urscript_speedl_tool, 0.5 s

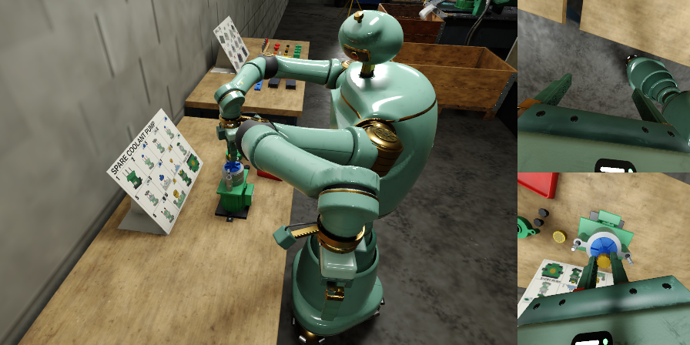R -81 614 858, 0 100 0, 34 0 -94, 24. L 126 493 308, 0 100 0, 10 0 99, 110. Base. Camera 853, 1 63 78, 100 -2 0

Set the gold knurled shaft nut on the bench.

speedl(in_tool([0.000, 0.001, -0.001, -0.01, 0.00, -2.24]), a=5) # right
rq_move(255) # right
speedl(in_tool([0.000, 0.000, 0.000, 0.00, 0.00, 0.00]), a=5) # left
rq_move(0) # left
set_base([0.000, 0.000, 0.000])
